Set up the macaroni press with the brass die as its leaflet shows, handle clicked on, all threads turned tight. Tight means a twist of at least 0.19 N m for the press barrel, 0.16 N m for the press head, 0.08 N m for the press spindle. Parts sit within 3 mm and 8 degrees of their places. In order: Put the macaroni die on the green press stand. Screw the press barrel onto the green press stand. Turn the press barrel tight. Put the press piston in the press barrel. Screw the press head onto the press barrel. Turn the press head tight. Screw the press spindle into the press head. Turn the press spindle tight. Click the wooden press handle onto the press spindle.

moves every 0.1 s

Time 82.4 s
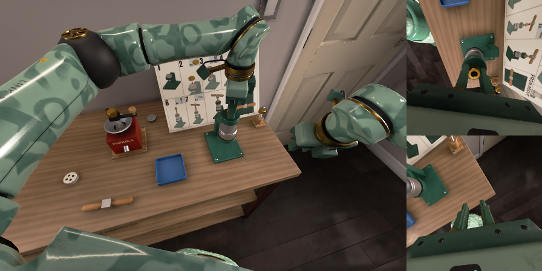C552 R565597313502594535600500495026e626549257 L522589339500600500513500599023e452536319

L500499499500519500500
L500499499500541500500
L500499499501553500500
L500499499501556500500
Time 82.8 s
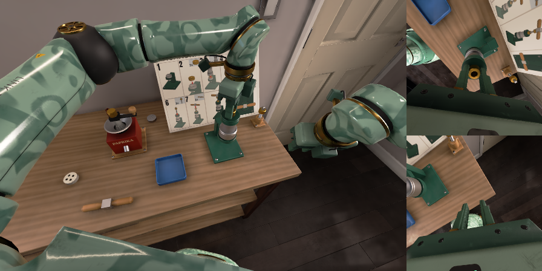C552 R565597313502594535600500495026e626548257 L522589339500600500560500580023e452533319

L500499499501556501500
L500499499501556501500
L500499499501555500500
L500499499501556500500
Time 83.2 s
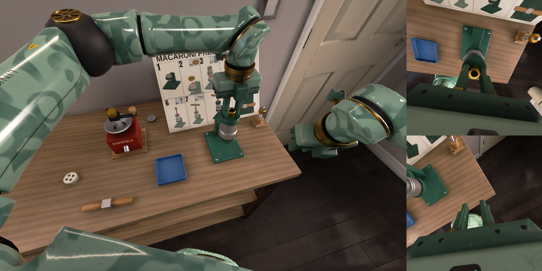C552 R565597313502594535600500495026e626549257 L522589339500600500600500509023e452529319

L500499499501556500500
L500499499501556500500
L500499499501556500500
L500499499501556500500
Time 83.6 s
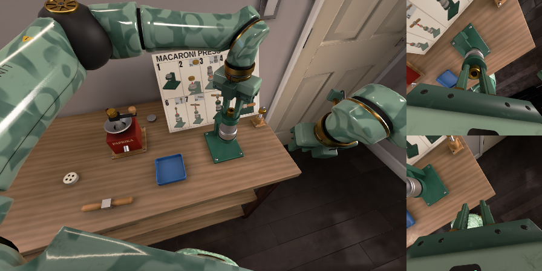C552 R565597313502594535600500495026e626548257 L522589339500600499579500439023e452526318

L500499499501556500500
L500499499501556500500
L500499499501556500500
L500499499501556500500
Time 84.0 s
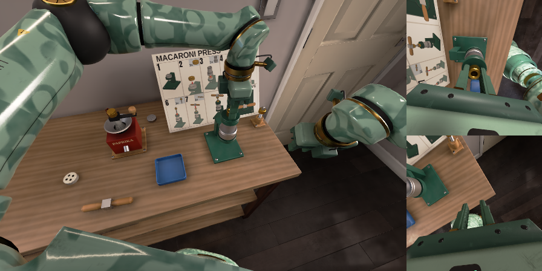C552 R565597313502594535600500495026e626548257 L522589339500600499497499400023e453523318

L500499499501556500500
L500499499501556500500
L500499500501556500500
L500499500501556500500
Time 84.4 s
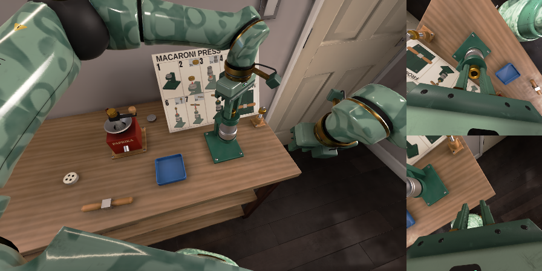C552 R565597313502594535600500495026e626548257 L522590339500600499423499436023e454521317

L500499500501556500500
L500499500501556500500
L500499500501556499500
L500499500501555499500
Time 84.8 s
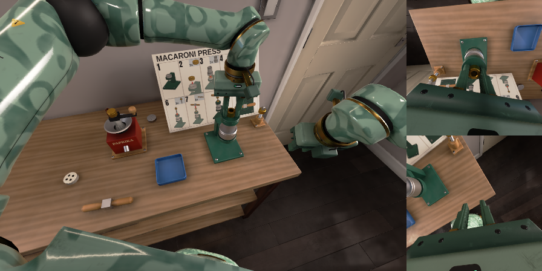C552 R565597313502594535600500495026e626549257 L521590339499600499401500515023e454520317

L500499500501537500500
L500499500501515500500
hold
hold
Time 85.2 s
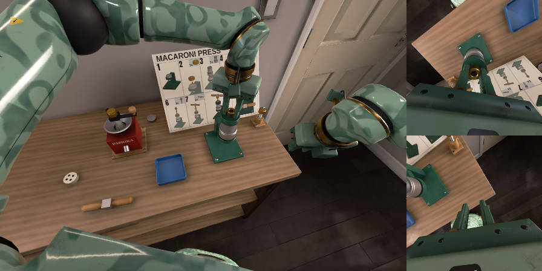C552 R565597313502594535600500495026e626548257 L522590339499600499412500547023e454519317

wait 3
L500498500
hold
hold
L499498500501500499511
hold
hold
L500500499
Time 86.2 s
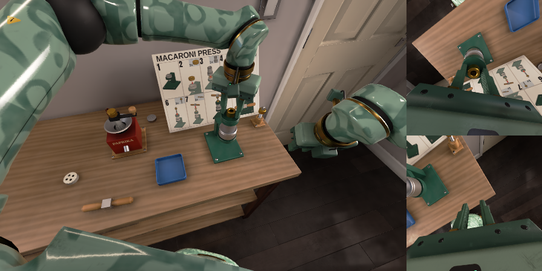C552 R565597313502594535600500495026e626549257 L521589339500600500412500547034e454519317

L500500499500492500500
L500500499500472500500e499504501
L500500499500455500500
L500499499499448500500
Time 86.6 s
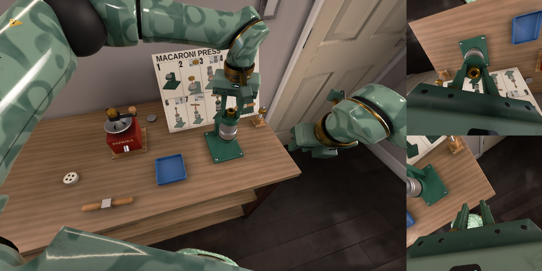C552 R565597313502594535600500495026e626549257 L521589339500600500402500521034e453520317

L500499499500448499500
L500500499500448499500
L500500499500448500500
L500500500500448500500
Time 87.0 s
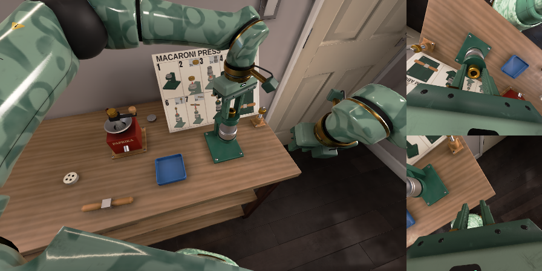C552 R565597313502594535600500495026e626549257 L521589339500600500422500437034e453521317

L500500500500448499500
L499499499500448499500
L499499499500448499500e498507502
L500500499499448500500
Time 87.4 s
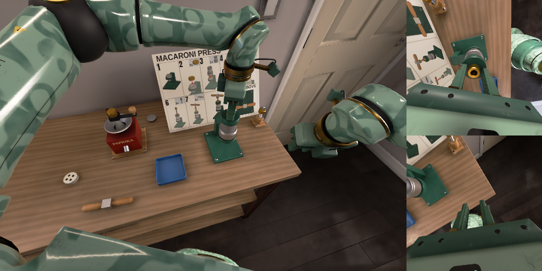C552 R565597313502594535600500495026e626549257 L521589339500600500489500401034e452523318

L500500500499448500500
L500499500500448500500
L500499500500448499500
L499500499500448499500
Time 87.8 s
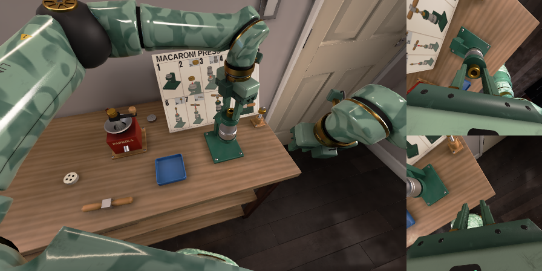C552 R565597313502594535600500495026e626549257 L522589339500600500563500422034e452526318

L499500499500456500500
L500499500500477500500
L500500499500493500500
L500500499
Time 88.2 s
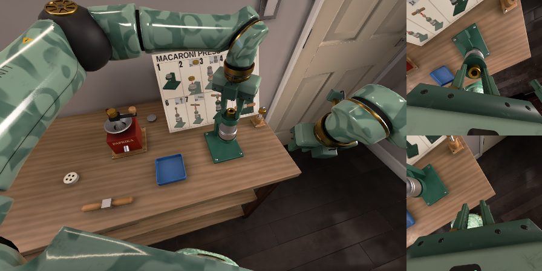C552 R565597313502594535600500495026e626549257 L521589339500600500588500453034e452527319

hold
L500499500500501500475
hold
hold
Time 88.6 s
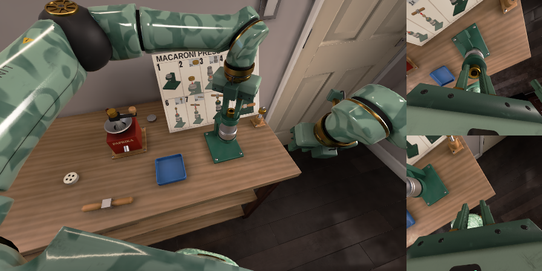C552 R565597313502594535600500495026e626549257 L522589339500600500588500453023e452527318

hold
L499500499500508500500
L499500499500528501500
L499500499501545501500
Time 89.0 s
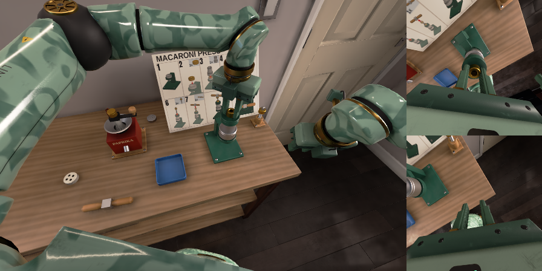C552 R565597313502594535600500495026e626549257 L521589339500600500583500444023e452526318

L500500499501552500500
L500500499501552501500
L500500499501552501500
L499500499501552501500
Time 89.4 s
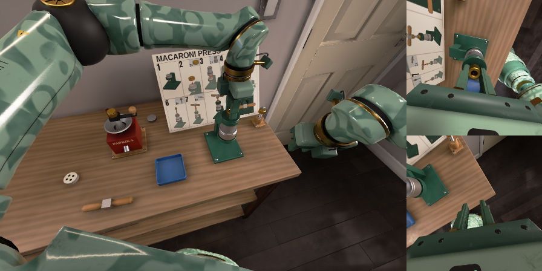C552 R565597313502594535600500495026e626549257 L522590339501600500512500401023e452524318

L499500499501552501500
L500500499501552501500
L500500499501552501500
L500500499501552500500
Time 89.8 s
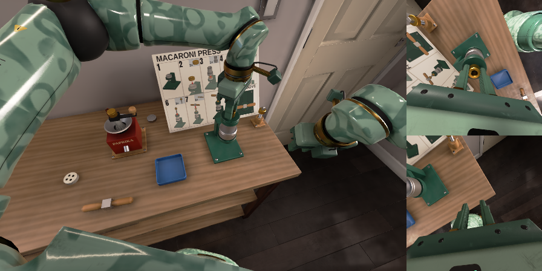C552 R565597313502594535600500495026e626549257 L522590339500600499446499416023e453522317

L500500499501552500500
L500500499501552500500
L499500499501552500500
L499500499501553500500
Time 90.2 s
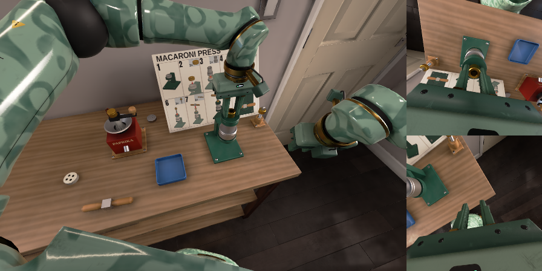C552 R565597313502594535600500495026e626549257 L521590339500600499402500478023e454520317

L499500499501552500500
L499500499501544500500
L499499499501524500500
hold
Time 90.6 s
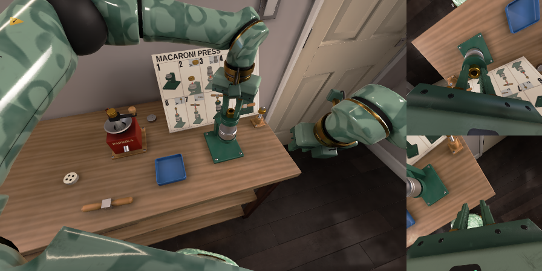C552 R565597313502594535600500495026e626549257 L521590339500600499411500546023e454519317

hold
L499499499500500500500
hold
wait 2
L499499499500499500511
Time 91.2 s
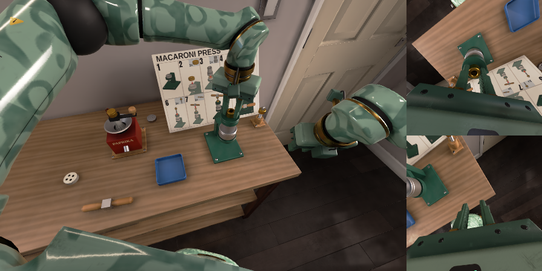C552 R565597313502594535600500495026e626549257 L521590339500600499412500547023e454519317

hold
hold
hold
hold
L500500500501486500500
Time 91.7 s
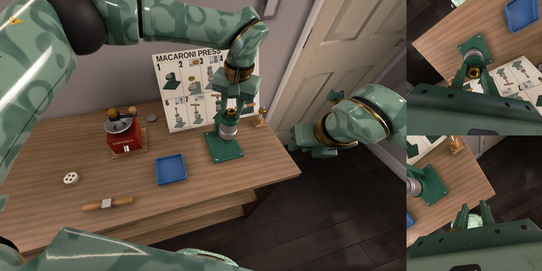C552 R565597313502594535600500495026e626549257 L521590339500600499412500547034e454519317

L501500500501465500500
L501499499500452499500
L500499499500448499500
L499500500500448500500
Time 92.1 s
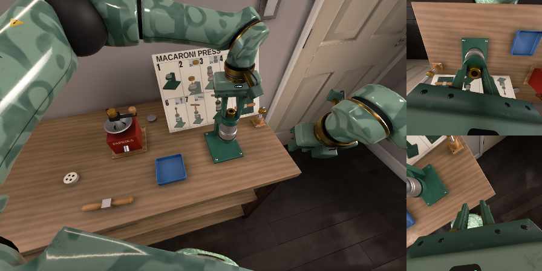C552 R565597313502594535600500495026e626549257 L522590339500600500401500485034e454520317

L500500500500448500500
L500499500500448499500
L500499499500448499500
L500500499500448499500
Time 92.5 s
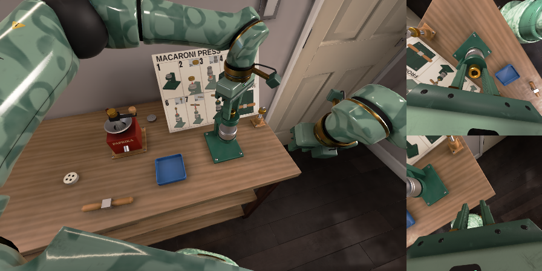C552 R565597313502594535600500495026e626549257 L522590339500600500441500420034e453521317

L500500499500448500500
L500500500499448500500
L500499500500449499500
L499499500500449499500
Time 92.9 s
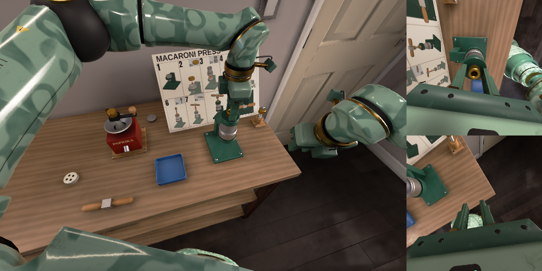C552 R565597313502594535600500495026e626549257 L522590339500600500514500401034e453522318

L499500499500448500500
L500500499500447500500
L501500499500448500500e499507501
L500499499500462499500
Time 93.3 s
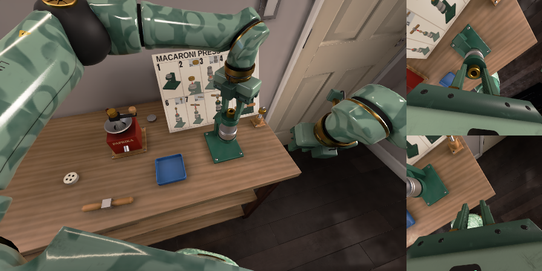C552 R565597313502594535600500495026e626549257 L522590339500600500580500440034e453525318

L499500500500483500500
L499500500500496500500
hold
L500499500500501500475
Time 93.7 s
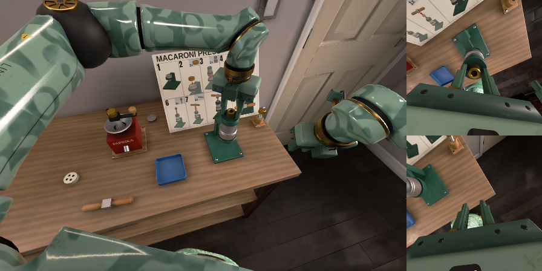C552 R565597313502594535600500495026e626549257 L522590339500600500589500454034e452525318

hold
L500499499500500500500
hold
hold
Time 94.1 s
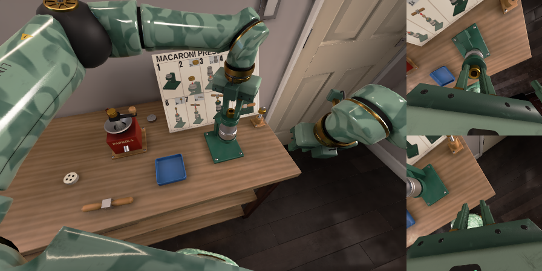C552 R565597313502594535600500495026e626549257 L522590339500600500588500453023e453525318

L500499499500515500500
L500499499500537500500
L500499499500551500500
L500499500501556500500
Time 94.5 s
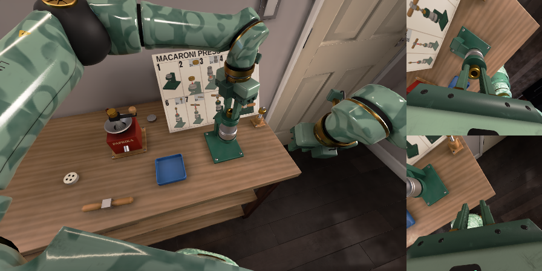C552 R565597313502594535600500495026e626549257 L522590339500600500549500413023e453524318

L500499500501556500500
L500499500501556500500
L500499500501556500500
L500499500501556500500
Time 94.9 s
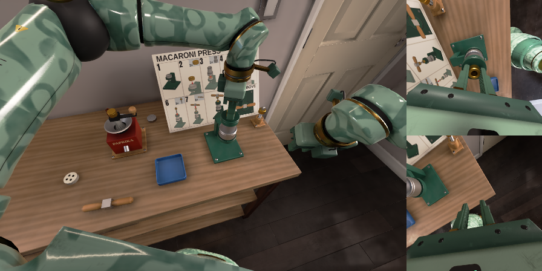C552 R565597313502594535600500495026e626549257 L522590339500600499467499406023e453522317

L500499500501551500500
L500499501501543500500
L500499501502536500500
L500499501502531500500
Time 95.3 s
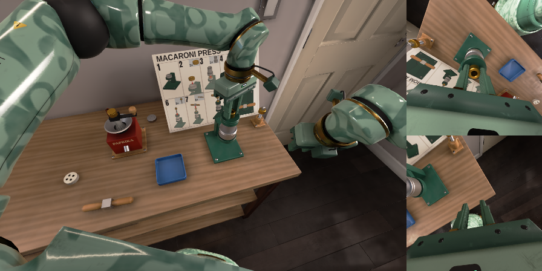C552 R565597313502594535600500495026e626549257 L522590339500600499422499438023e454521317

L501499501501527500500
L501499501501522500500
L501499501501517500500
L501499501501513500500
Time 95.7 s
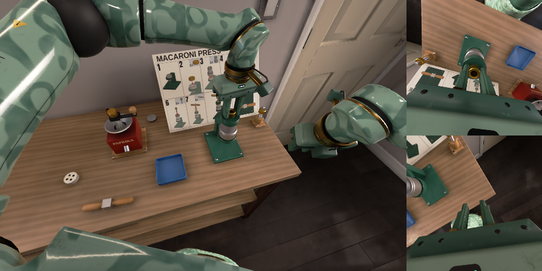C552 R565597313502594535600500495026e626549257 L522590339499600499405499468024e454520317

L501499501501511499500
L501499500501510499500
L501499500500507500500
L501499500500504500500
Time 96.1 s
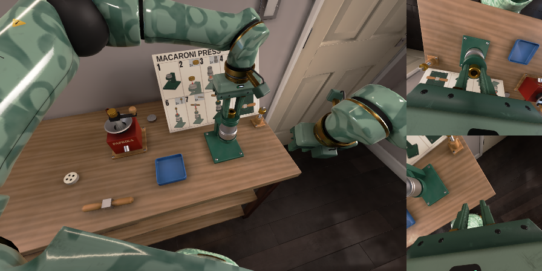C552 R565597313502594535600500495026e626549257 L522590339499600499403499478024e454520317

hold
hold
L501499500500501499510
hold
hold
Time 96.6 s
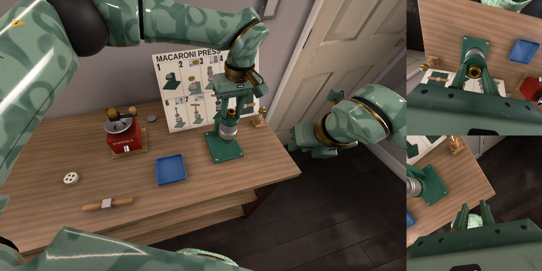C552 R565597313502594535600500495026e626549257 L522590339500600499402500479034e454520317

hold
hold
hold
hold
hold
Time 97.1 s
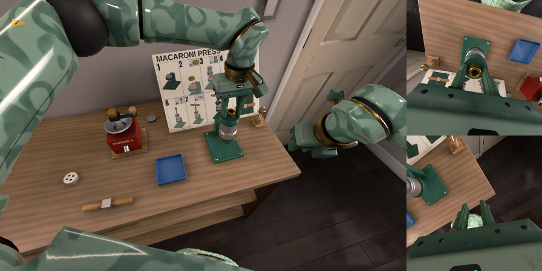C552 R565597313502594535600500495026e626549257 L522590339500600499402500479034e454520317

L500497499
L499485499501499500500
L498471498501496500500
L492462493501485499500
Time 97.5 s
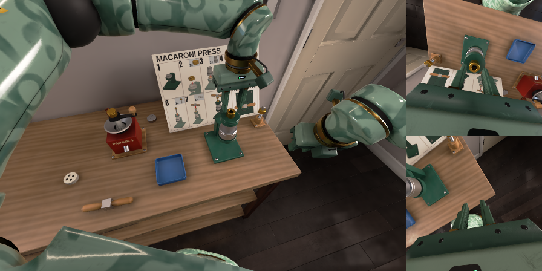C552 R565597313502594535600500495026e626549257 L522584339500600500403501476034e453516316

L485459487502473497500
L479461484504463495500
L477466482504456494500
L478474482502453492500e465490495
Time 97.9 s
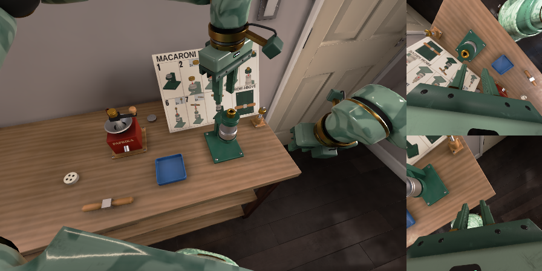C552 R565597313502594535600500495026e626549257 L513566332506599508434510426034e440506313

L480481484501452491500e467497496
L482491487501452490500
L484499488501453489500
L485504488500454488500
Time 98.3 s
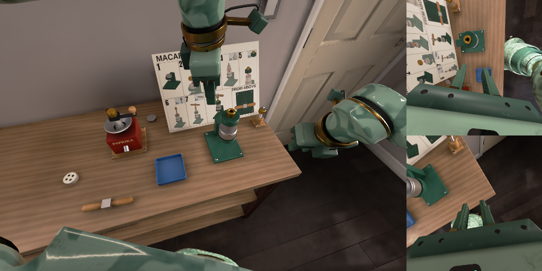C552 R565597313502594535600500495026e626548257 L506562327512598516492517402034e427506312

L486506487498454488500
L486505487498456487500
L487503487498458486500
L489501488498465488500
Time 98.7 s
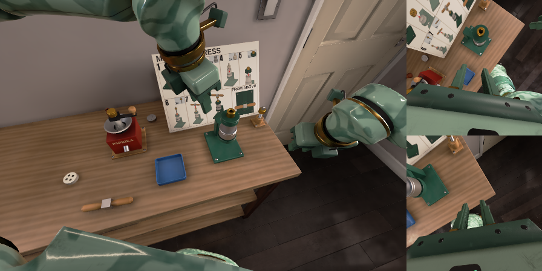C552 R565597313502594535600500495026e626548257 L499564321519595525563508422034e417510311

L491499489498472490500
L494499492498481493500
L497499495498489496500
L498500497499495498500
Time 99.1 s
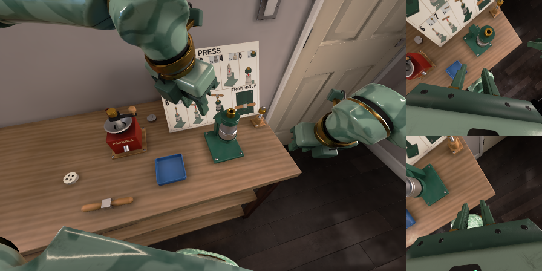C552 R565597313502594535600500495026e626548257 L497564318520594528580500441034e414512311

hold
hold
hold
B500498504
B502493514
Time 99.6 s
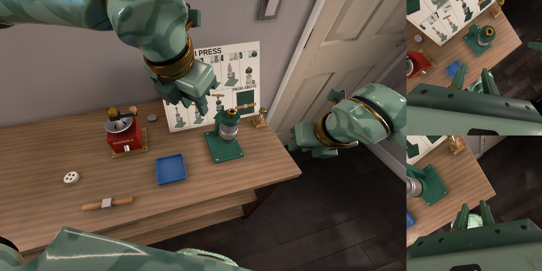C552 R565597313502594535600500495026e627548257 L497564318521594528581500441034e413513311

B504485529
B505478543
B507472555
L501499499 B508467564
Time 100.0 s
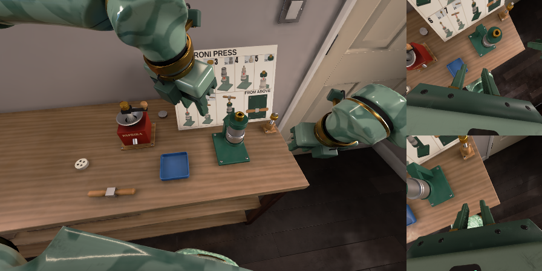C552 R565597313502594535600500495026e626548254 L497564318521594528581500441034e414513313

B509465569
B510464571
B509465568
B508468562
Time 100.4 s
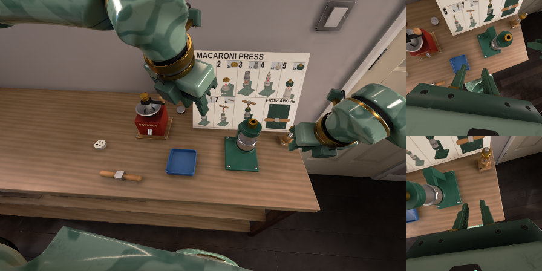C552 R565597313502594534600500495026e625548254 L497564318521594528581500441034e414513312

B507473553
B505479541
B503487527
B501494512
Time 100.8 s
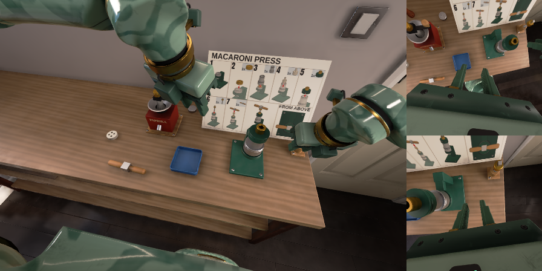C552 R565597313502594534600500495026e626548257 L497564318521594528581500441034e413513311

hold
hold
hold
hold
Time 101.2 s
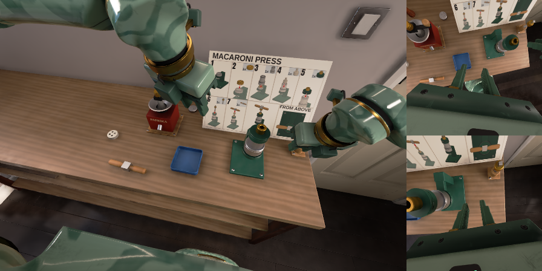C552 R565597313502594535600500495026e626548257 L497564318521594528581500441034e413513311

R508502507498504501522
R518505515496509501500
R528507524496512501500
R534509530496512501500
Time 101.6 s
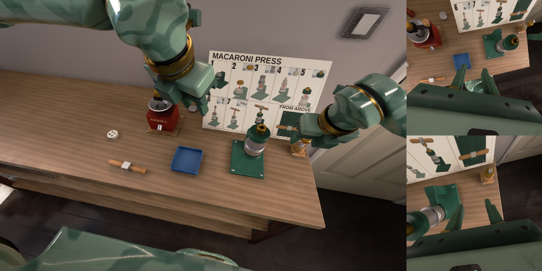C552 R574599321505596529598501481048e626549258 L497564318521594528581500441034e413513311

R534509530496511501500
R532508528496510501500
R527506524497509500500
R521505519498507500500
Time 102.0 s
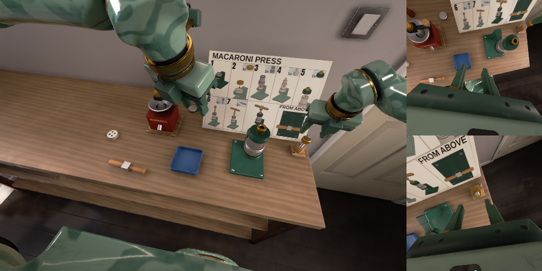C552 R586603332507597522594500467048e624550260 L497564318521594528581500441034e413513311

R514503512499505500500
R509501507500503499500
R504500503
hold
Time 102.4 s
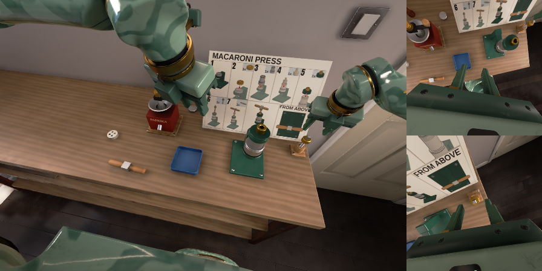C552 R590604335508597521593500464048e623550262 L497564318521594528581500441034e413513311

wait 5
R499499500
hold
hold
R500500500
hold
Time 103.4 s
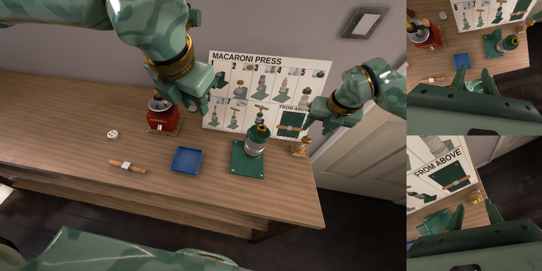C552 R589604336508597521593500464048e623550262 L497564318521594528581500441034e413513311

R500501500499500501500
R499509500496500502500
R499518499492500503500
R500522499491500504500
